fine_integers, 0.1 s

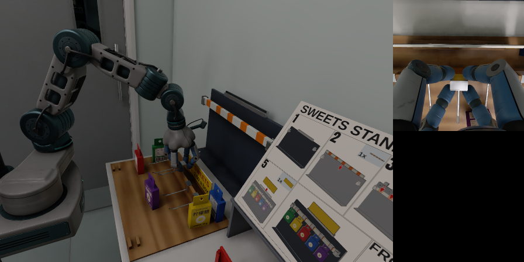R 511 -10 942, 18 0 -98, -71 -70 -13, 25, tips 0 -22 157, 22 0 156, 0 22 156, -21 0 156. Base. Camera 223 -620 1400, 43 79 -43, 89 -45 7
51067,-961,94169,-28188,11954,-2630,2480,0,-2175,15663,2199,0,15636,0,2205,15577,-2104,0,15622,0,0,0

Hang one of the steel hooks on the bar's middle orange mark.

53346,-974,97279,-27855,11813,-3598,1010,0,-1637,15451,1263,0,15244,0,1514,15283,-1316,0,15295,6,0,-3
